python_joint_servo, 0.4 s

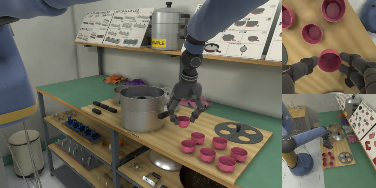R joints 105 62 -121 119 -59 -5 8, 665 -356 101, 15 15 -98, -72 70 0, 45, tips 0 -35 176, 15 33 178, -15 33 178. Torso joints 787. Camera -44 -806 473, 68 67 -31, 70 -71 0
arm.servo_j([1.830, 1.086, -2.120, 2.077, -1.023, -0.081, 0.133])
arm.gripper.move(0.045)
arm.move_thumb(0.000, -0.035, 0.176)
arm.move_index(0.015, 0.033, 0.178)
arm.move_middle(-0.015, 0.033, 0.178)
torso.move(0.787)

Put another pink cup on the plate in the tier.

arm.servo_j([1.957, 1.034, -2.052, 2.133, -1.145, 0.031, 0.271])
arm.gripper.move(0.031)
arm.move_thumb(0.000, -0.032, 0.176)
arm.move_index(0.015, 0.031, 0.178)
arm.move_middle(-0.015, 0.032, 0.178)
torso.move(0.786)
